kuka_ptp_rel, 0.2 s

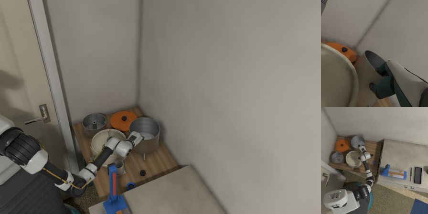R joints 14 20 87 32 -37 -13, 594 -340 115, 44 6 -90, 89 11 44, 0, tips 16 37 123, 22 51 124, 5 49 123, -13 50 122, -27 62 109. Torso joints 397. Base. Camera -327 -922 1390, 67 32 -67, 49 -87 8

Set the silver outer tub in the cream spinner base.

PTP_REL {A1 -0.04, A2 0.51, A3 1.99, A4 -0.81, A5 -1.63, A6 1.66}
SET_thumb({thumb_x 0.4, thumb_y 1.7, thumb_z -0.1})
SET_index({index_x 0.5, index_y -2.3, index_z -0.4})
SET_middle({middle_x -0.3, middle_y -0.9, middle_z -1.0})
SET_ring({ring_x 1.0, ring_y -2.9, ring_z -0.9})
